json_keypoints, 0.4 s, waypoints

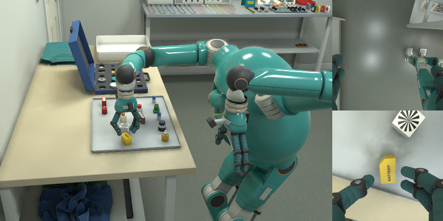R 533 -21 64, 0 0 -100, -97 -26 0, 40, tips 0 -29 146, 12 28 146, -12 27 147. L 325 425 211, 1 0 -100, 0 -100 0, 126, tips 0 75 145, 12 -74 147, -12 -74 147. Base. Camera 799 1235 827, -29 -84 -46, -95 30 4
{"right": {"points": [533.2, -21.6, 183.6, 562.1, -13.5, 63.7, 504.6, -28.9, 63.6], "thumb": [0.0, -29.1, 145.8], "index": [11.5, 27.7, 146.5], "middle": [-11.5, 27.3, 146.6]}, "left": {"points": [324.2, 424.8, 331.4, 325.3, 351.8, 211.4, 325.0, 497.9, 211.5], "thumb": [0.0, 75.1, 145.4], "index": [11.5, -74.1, 146.5], "middle": [-11.5, -74.1, 146.5]}, "base": [0.0, 0.0, 0.000]}

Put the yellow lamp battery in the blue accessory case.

{"right": {"points": [533.3, -20.6, 156.7, 562.3, -13.2, 36.7, 504.3, -28.9, 36.7], "thumb": [0.0, -29.6, 145.8], "index": [11.5, 28.2, 146.4], "middle": [-11.5, 28.0, 146.6]}, "left": {"points": [324.5, 424.9, 331.4, 325.5, 352.0, 211.3, 325.3, 498.1, 211.4]}, "base": [0.0, -0.1, 0.000]}
